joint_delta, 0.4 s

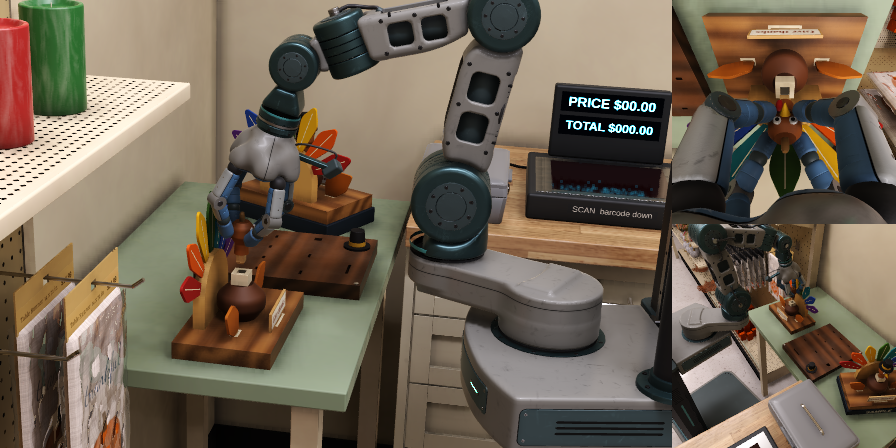R joints 38 -28 -19 133 2 49 -43, 485 -159 167, 27 -7 -96, 82 53 20, 30, tips 0 -24 157, 26 0 157, 0 25 157, -24 0 157. Torso joints 582. Camera 461 1396 721, -7 -94 -33, -100 6 4

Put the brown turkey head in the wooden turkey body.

R502504518503493488500485t500514494i479500490m500477489r521500489
